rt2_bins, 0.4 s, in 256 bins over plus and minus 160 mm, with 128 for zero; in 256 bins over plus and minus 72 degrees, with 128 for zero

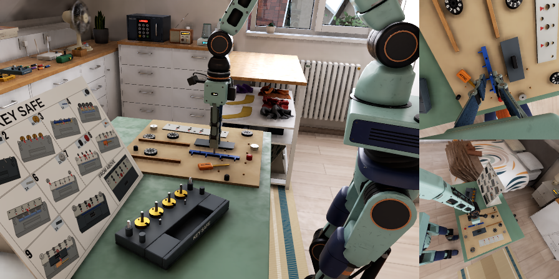R 449 101 66, 0 -1 -100, 18 -98 1, 20. Base. Camera 120 995 476, 33 -86 -40, -92 -38 5

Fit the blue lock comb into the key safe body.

0 128 126 112 128 128 128 219 128 128 128
